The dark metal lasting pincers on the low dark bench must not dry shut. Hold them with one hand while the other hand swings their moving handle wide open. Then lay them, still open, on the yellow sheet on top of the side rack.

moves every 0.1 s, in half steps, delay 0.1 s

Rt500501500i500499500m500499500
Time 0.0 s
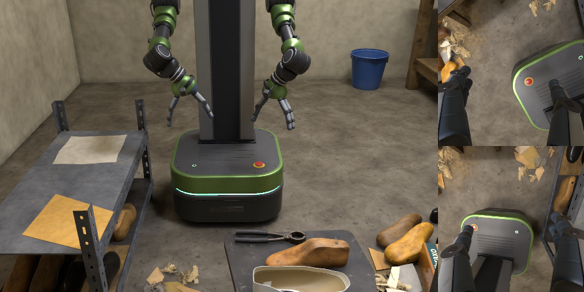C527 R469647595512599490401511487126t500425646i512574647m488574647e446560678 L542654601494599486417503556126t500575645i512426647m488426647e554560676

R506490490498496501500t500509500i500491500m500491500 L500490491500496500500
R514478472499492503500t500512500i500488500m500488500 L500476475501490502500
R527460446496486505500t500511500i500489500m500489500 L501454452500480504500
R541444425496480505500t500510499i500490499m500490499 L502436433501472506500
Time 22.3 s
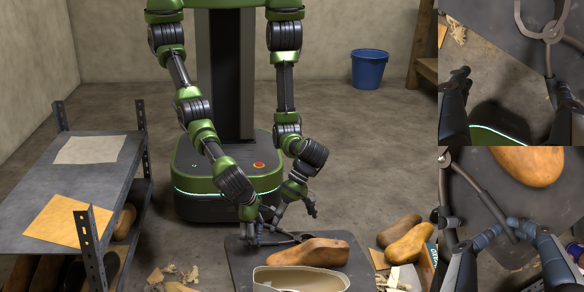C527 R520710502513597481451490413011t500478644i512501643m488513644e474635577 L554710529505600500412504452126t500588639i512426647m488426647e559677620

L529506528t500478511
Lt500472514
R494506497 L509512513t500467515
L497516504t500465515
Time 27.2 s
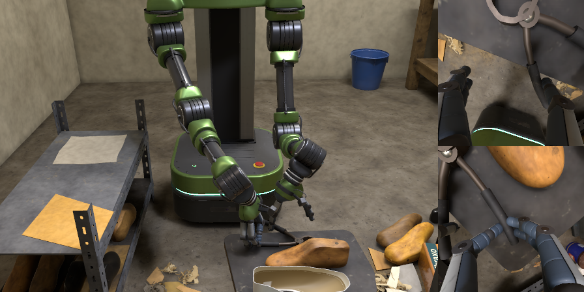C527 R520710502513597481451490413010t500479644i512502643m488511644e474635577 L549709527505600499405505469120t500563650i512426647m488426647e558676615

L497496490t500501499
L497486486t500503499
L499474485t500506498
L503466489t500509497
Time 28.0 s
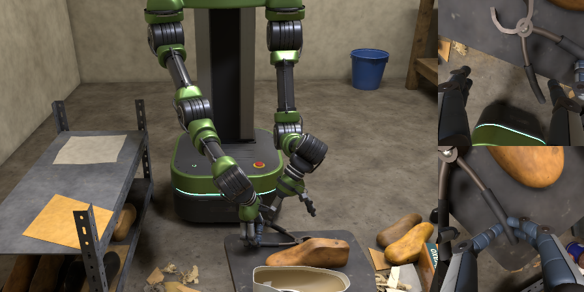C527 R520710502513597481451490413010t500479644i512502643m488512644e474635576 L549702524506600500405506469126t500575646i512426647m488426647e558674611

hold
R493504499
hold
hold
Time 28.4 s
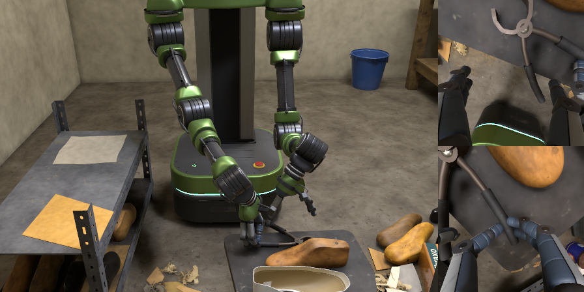C527 R520710502513597481451490413010t500479644i512502643m488512644e474635576 L549702524506600500405506469126t500575646i512426647m488426647e558674611

hold
R499498503500500500500
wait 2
Rt500528487i500481489m500483492
R499498503500500500500
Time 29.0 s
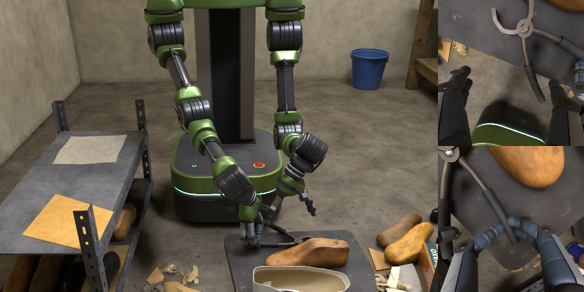C527 R520709502514597482451490413010t500481644i512503644m488513645e474635577 L549702524506600500405506469126t500575646i512426647m488426647e558674611

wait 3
Rt500526487i500479487m500481491
R499498503500500500500
hold
hold
Rt500523489i500478486
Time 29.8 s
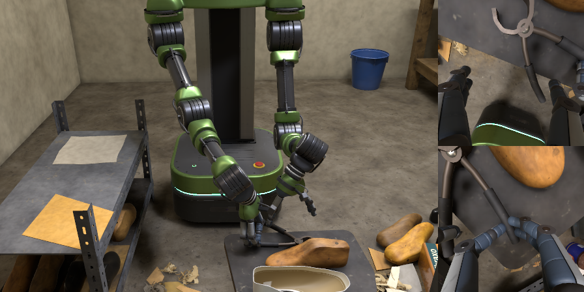C527 R520709503514597482452491413006t500485642i512504645m488512644e474635577 L549702524506600500405506469126t500575646i512426647m488426647e558674611

hold
hold
Rt500511496i500488494m500491496 L499478503
R498500501t500501500i500500501m500500501 L501454506
R497484499498504501500t500498500i500502500m500502500 L504420516496500502500
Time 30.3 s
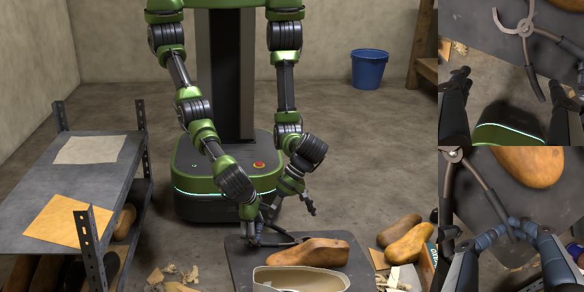C527 R520709503514597482452490413006t500485642i512504644m488512644e474635577 L549702524506600500405506469126t500575646i512426647m488426647e558674611

R496466497498508501500t500497500i500503500m500503500 L509402529494500501500
R499456498500520500500t500496500i500505500m500504500 L510410535489500501500
R503456501503532501500t500490502i500515501m500510501 L511432537487502501500
R510464501504542500500t500485503i500524502m500515502 L510452535487502501500
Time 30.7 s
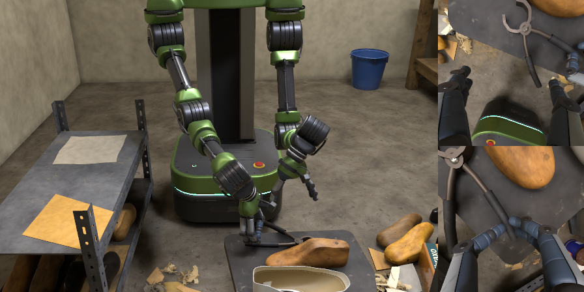C527 R520704502512597481446490416013t500481642i512507645m488515645e474639579 L551686528506600495405504469126t500575646i512426647m488426647e559674611

R515470503506546499500t500488502m500514501 L510462535485502501500
R520474503506546499500t500493501i500515501m500510501 L511468537485500501500
R525478504508546498500 L510474540483500502500
R530482504508546498500 L511476542483500502500
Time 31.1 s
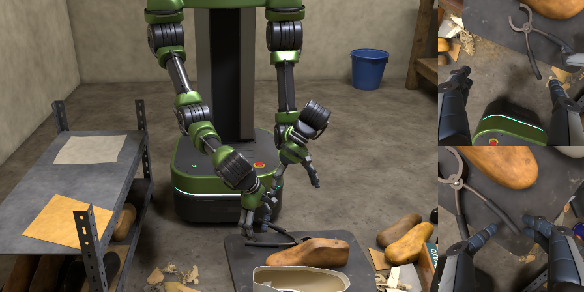C527 R522699502508598482429492430043t500469645i512528647m488529646e474642581 L553680534505599487405501469126t500575646i512426647m488426647e560676615

R536484503505548497500 L512478543483502502500
R540486503505548497500i500501500m500501500 L513482545483502502500
R544490505504548495500 L514484547483502502500
R547492506504548495500 L514488547485500501500
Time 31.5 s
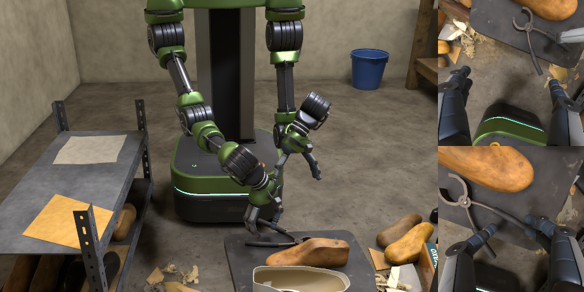C527 R528697503504599484412496453045t500468645i512531647m488531646e476643583 L555677540503597477405496470126t500575646i512426647m488426647e560678623

R549494507504546495500 L514490547487500501500
R553496505504546495500 L515494549488500500500
R553496505503546494500 L515496549491500500500
R553500505503548494500 L513498545494500501500
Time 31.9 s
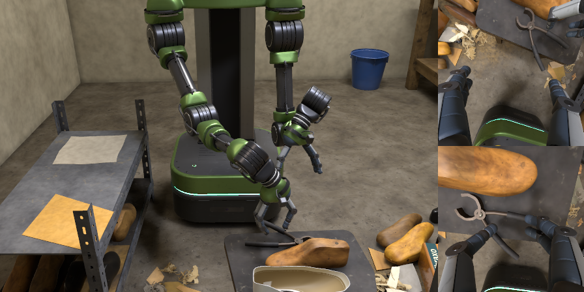C527 R536696504502599487402499478046t500468645i512531647m488531646e479643585 L557675548502595469405493471126t500575646i512426647m488426647e560681633

R551500506503548494500 L512498539496500500500
R549502505503548494500 L507500526
R546504505503546494500
R539506504502546492500
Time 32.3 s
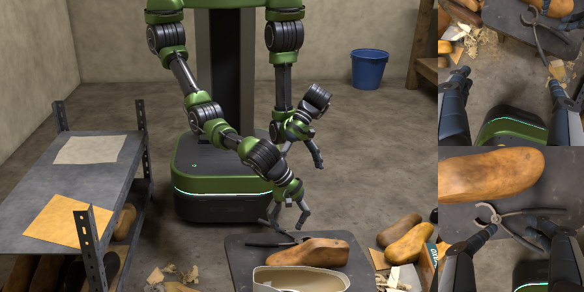C527 R546696504502599489401503510046t500468645i512531647m488531646e484643587 L560675555502594465405491471126t500575646i512426647m488426647e559682641

R531508503501546493500
R520506503499540494500
R511506503500532496500
R505502502501520497500
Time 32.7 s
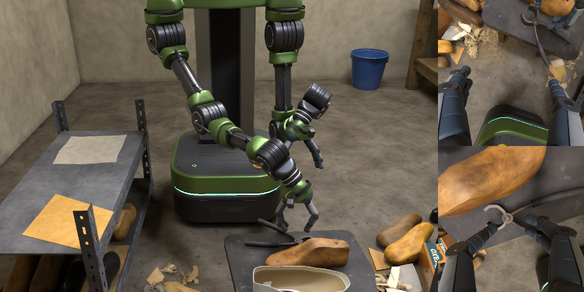C527 R551698505502599489406506533046t500468645i512531647m488531646e486644589 L560675555502594466405491471126t500575646i512426647m488426647e559682641

hold
hold
R498498501
hold
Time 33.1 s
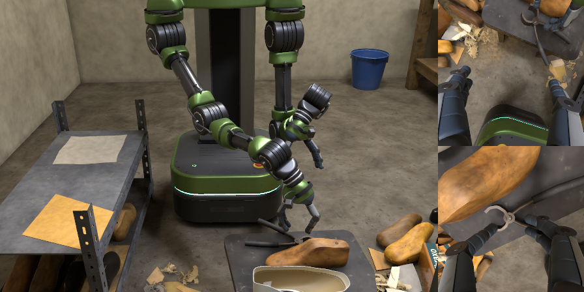C527 R551698505502599490409506541046t500468645i512531647m488531646e487645590 L560675555502594466405492471126t500575646i512426647m488426647e559682641

hold
hold
hold
R498496501 L499496503
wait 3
R500510500
R500522500
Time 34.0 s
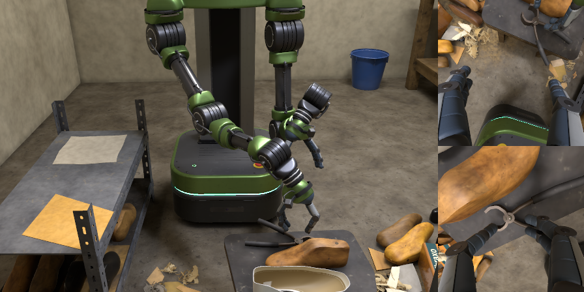C527 R551698505502599490409506541046t500468645i512531647m488531646e487645590 L560675555502594466405492471126t500575646i512426647m488426647e559682641

R499534498
R499540498
R499540498
R500536500
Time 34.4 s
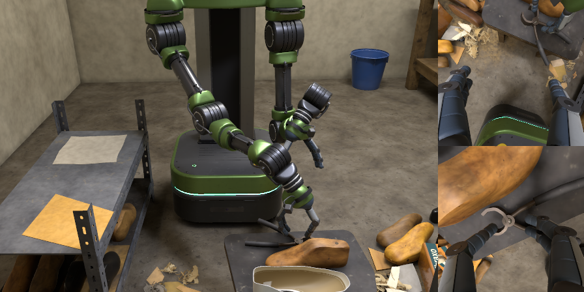C527 R551704504502599490409506541046t500468645i512531647m488531646e487644590 L560675555502594466405492471126t500575646i512426647m488426647e559682641

R500526500
R501518502
hold
R499504503
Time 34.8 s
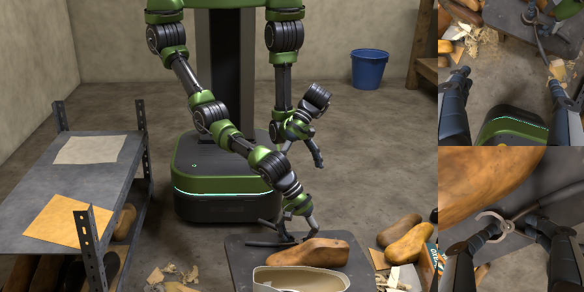C527 R551709504502599490409506541046t500468645i512531647m488531646e487644589 L560675555502594466405492471126t500575646i512426647m488426647e559682641

hold
R498500501
hold
Rt500499501
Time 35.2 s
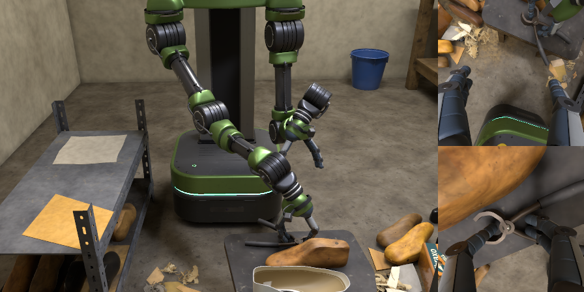C527 R551709504502599490409506541046t500468645i512531647m488531646e487644589 L560675555502594466405492471126t500575646i512426647m488426647e559682641

Rt500507500i500492500m500492500
Rt500511500i500488500m500488500
Rt500511500
Rt500507498i500494498m500494498
Rt500519492i500485494m500486495
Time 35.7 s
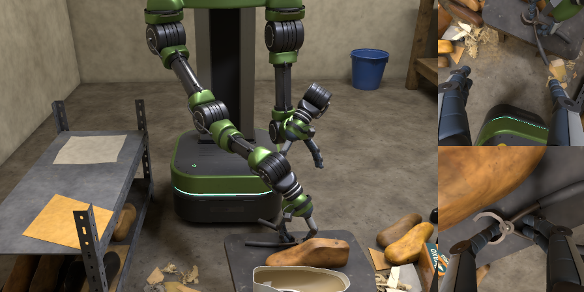C527 R551709504502599490409506541037t500473646i512527648m488527647e487644589 L560675555502594466405492471126t500575646i512426647m488426647e559682641

Rt500530486i500477491m500478491
Rt500530486m500477492
Rt500530486i500477492m500476491
R498498501499498498500
hold
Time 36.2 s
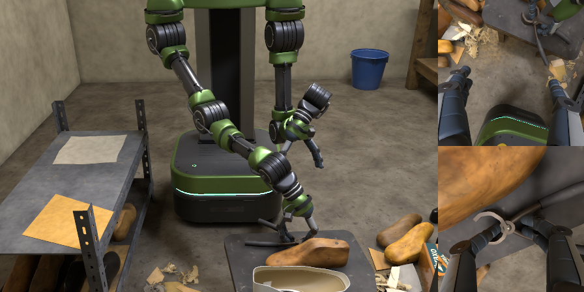C527 R551709504502599490409506541032t500475644i512524645m488525646e487643589 L560675555502594466405492471126t500575646i512426647m488426647e559682641

Rt500529487
hold
R498498501
R498488501
R498474501
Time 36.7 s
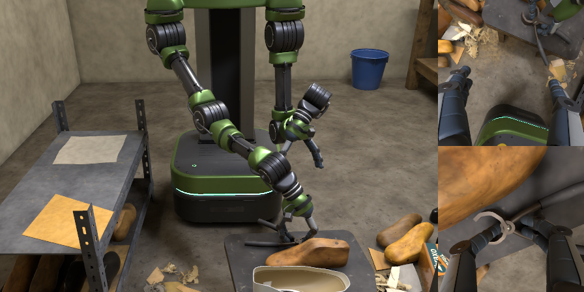C527 R551709504502599490409506540032t500475644i512524645m488525646e487644589 L560675555502594466405492471126t500575646i512426647m488426647e559682641

R496452500
R491434500
R479412500
R466394500498500496500
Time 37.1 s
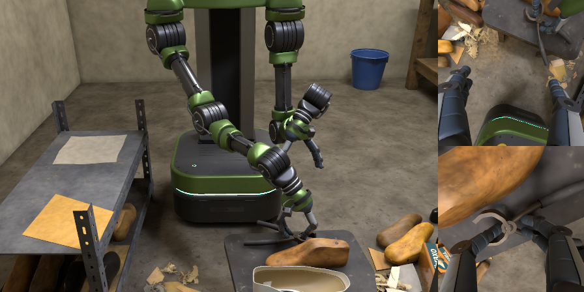C527 R550701504503599489409507540029t500479643i512525646m488524646e486646590 L560675555502594466405492471126t500575646i512426647m488426647e559682641

R444386501494500497500
R426386502490500494500
R407396501486500492500
R394404501485500490500
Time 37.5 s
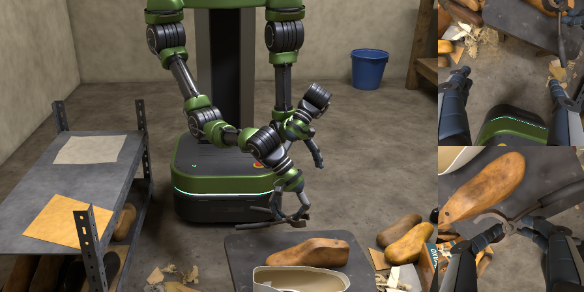C527 R541683504506599485409512540029t500479643i512525646m488525646e479653593 L560675555502594466405491471126t500575646i512426647m488426647e559682641

R382418501484500491500t500525490
R376428502483500493500
R371440502484500495500
R366446501486500499500
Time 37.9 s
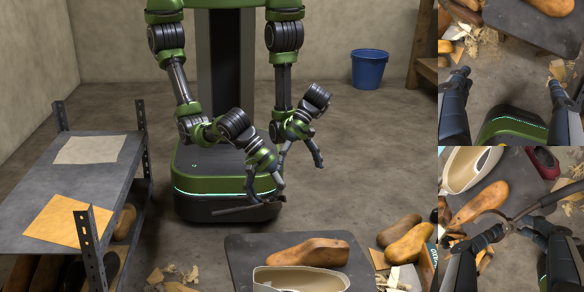C527 R522670504512596475410521538029t500479643i512526647m488525646e468660596 L560675555502594466405491471126t500575646i512426647m488426647e559682641

R363456500490500503500
R362462498494500506500
R362468498497502506500
R360472499498502508500
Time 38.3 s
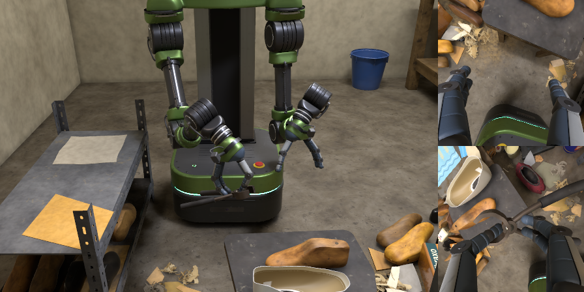C527 R502664504512595470410523537029t500479643i512526647m488525646e461662597 L560675555502594466405492471126t500575646i512426647m488426647e559682641

R361478501499502510500
R361480501499502510500
R360484499499502510500
R360488499499502510500
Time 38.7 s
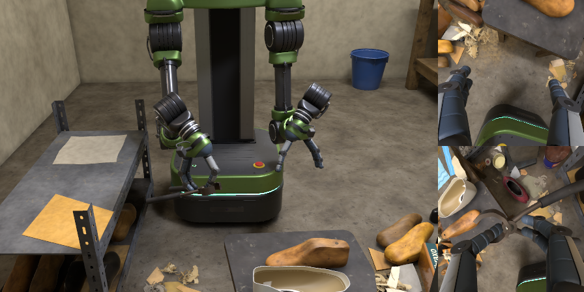C527 R478660504508594468409520538029t500479643i512526647m488525646e451663596 L559675555502594466405492471126t500575646i512426647m488426647e559682641

R360492499500500512500
R360496499500500512500
R360498499501502511500
R361502501503502510500
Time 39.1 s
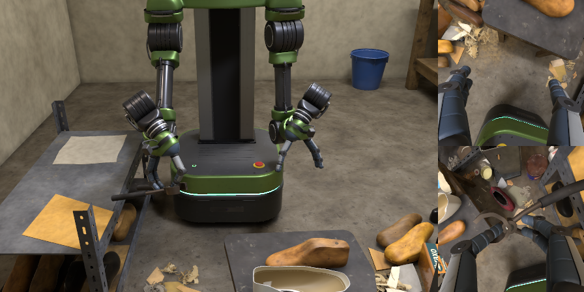C527 R454659503503594467409515538029t500479643i512526647m488525646e442663595 L559675555502594466405492471126t500575646i512426647m488426647e559682641

R361506501507502512500t500524490m500476491
R360510499511502512500
R362514498519504514500
R367520498527504515500
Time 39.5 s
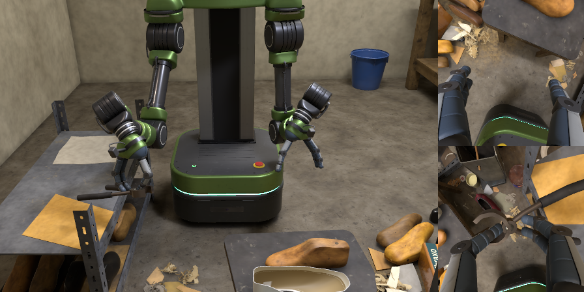C527 R431660503497595470408509539029t500479643i512526647m488525646e432660594 L559675555502594466405492471126t500575646i512426647m488426647e559682641

R375526498533504514500
R386534496536504512500
R405540497535504510500
R426546497532504508500
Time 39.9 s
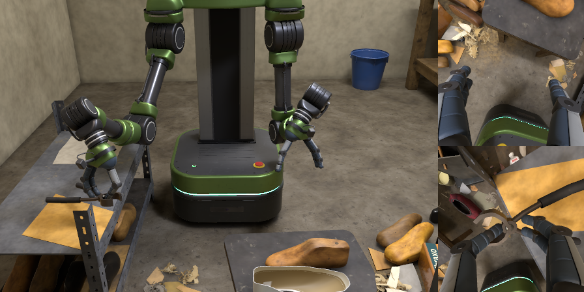C527 R406666503489599490409494542029t500479643i512526647m488525646e421650586 L559675555502594466405492471126t500575646i512426647m488426647e559682641

R449552498523504505500
R465556499516504505500i500474490
R482548501
R492536502
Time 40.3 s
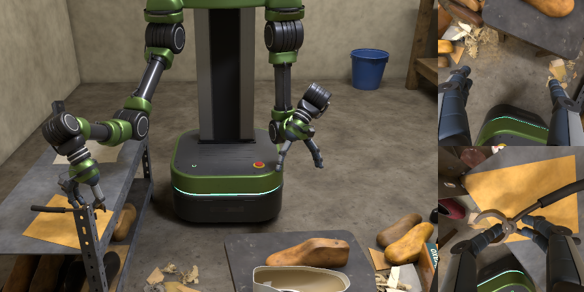C527 R398675503487599503410487542029t500479643i512526647m488525646e419646584 L559675555502594466405492471126t500575646i512426647m488426647e559682641

R498520501
hold
hold
hold
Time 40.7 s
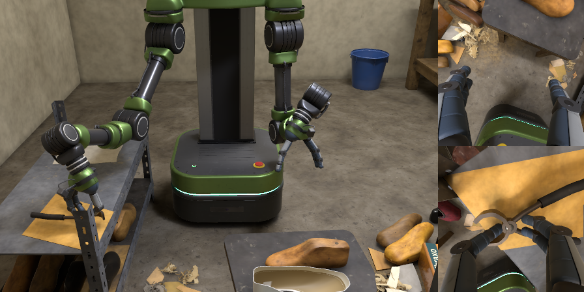C527 R397680503487599505411486542029t500479643i512525647m488525646e419647585 L559674555502594466405492471126t500575646i512426647m488426647e559682641

hold
R501494502502500504500
R501496502
R497498504501500502500
R494500506
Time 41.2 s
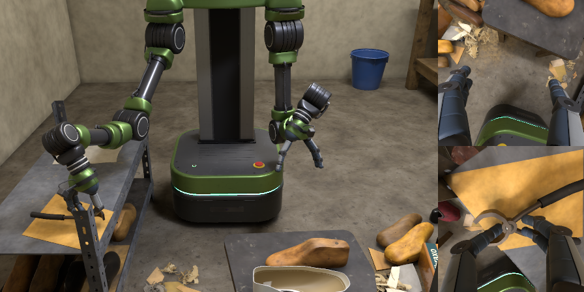C527 R397680503486599505411485542029t500479643i512525647m488525646e419647584 L559675555502594466405492471126t500575646i512426647m488426647e559682641

R490502508498498501500
R491502509496498500500
R491504509496496500500
R493506508
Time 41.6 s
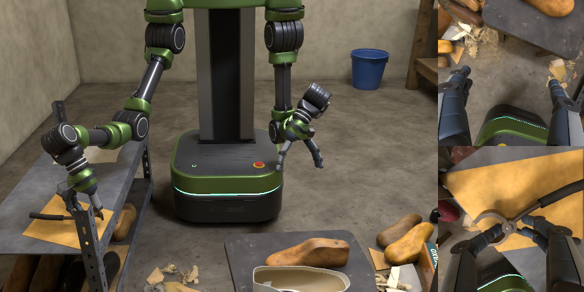C527 R395681504486599503410486542029t500479643i512525647m488525646e418648585 L559675555502594466405492471126t500575646i512426647m488426647e559682641

R492506507497498499500
R494508506497498499500
R494508506497498499500
R497510504
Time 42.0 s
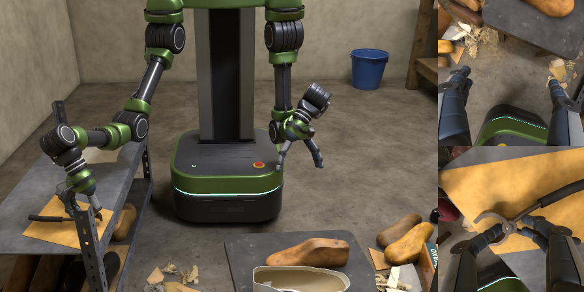C527 R394683505487599501409488541029t500479643i512525647m488525646e418649587 L559674555502594466405492471126t500575646i512426647m488426647e559682641

R497510504
R499510503
R499510503
R501510502
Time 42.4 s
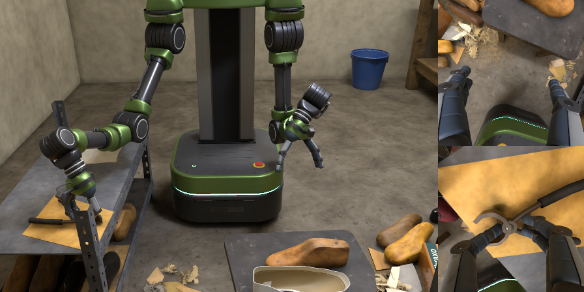C527 R393686505488599501409488540029t500479643i512525647m488525646e417650588 L559674555502594466405492471126t500575646i512426647m488426647e559682641

R501510502
R501496502
hold
hold
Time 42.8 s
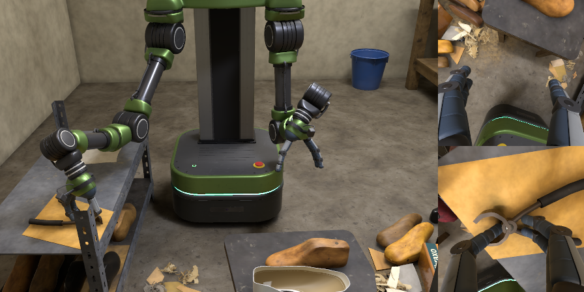C527 R393686505487599501409488540029t500479643i512525647m488525646e417650588 L559675555502594466405492471126t500575646i512426647m488426647e559682641

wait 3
Rt500519493i500479492m500480493
Rt500507498i500492498m500492498
R501498502t500499500i500501500m500501500
Rt500498500i500502500m500502500
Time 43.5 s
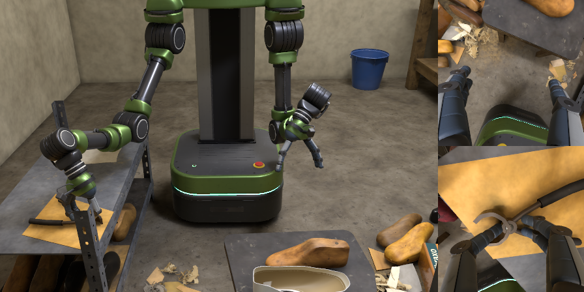C527 R393686505488599501409488540030t500478643i512525647m488525646e417650588 L559674555502594466405492471126t500575646i512426647m488426647e559682641

Rt500497500i500503500m500503500
Rt500497500i500504500m500504500
Rt500493501i500506500m500506500
R500498500499500498500t500493502m500506501
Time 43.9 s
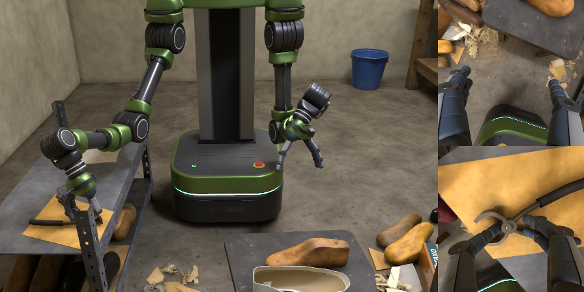C527 R393686505487599501409488540036t500475643i512528647m488528646e418651588 L559674555502594466405492471126t500575646i512426647m488426647e559682641

R500498500t500494502i500503500m500506501
Rt500496501m500502500
R501496502
R501486502m500499500
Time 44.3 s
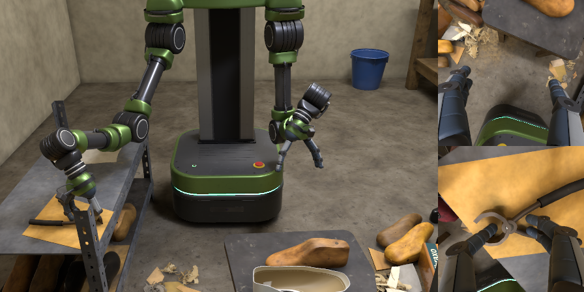C527 R393686505488599501409489540048t500468645i512533647m488534647e417651588 L559675555502594466405492471126t500575646i512426647m488426647e559682641

R501470502m500499500
R501444502
R500422504498500501500
R502408512487498501500
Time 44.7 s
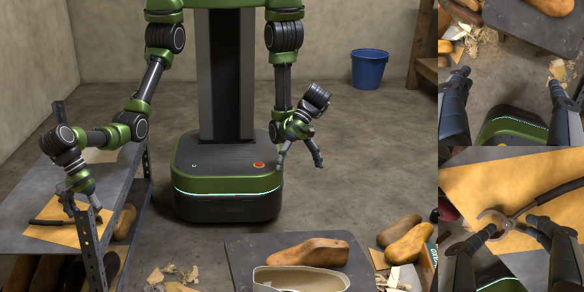C527 R393680505488599501409489540049t500467645i512533647m488533647e417649587 L559675555502594466405492471126t500575646i512426647m488426647e559682641

R505406522472496499500
R510420535461496499500
R515436544458494498500
R520452553463496500500
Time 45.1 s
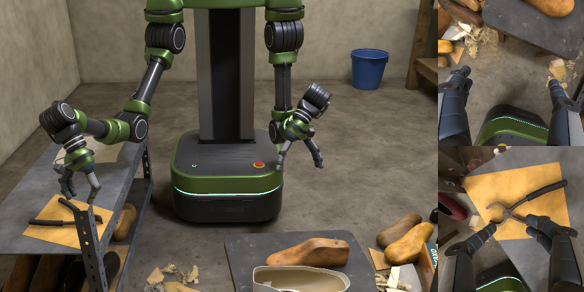C527 R394667508488599488409494540049t500467645i512533647m488533647e416652591 L559674555502594466405492471126t500575646i512426647m488426647e559682641

R520464557472496499500
R516476546484498500500
hold
hold
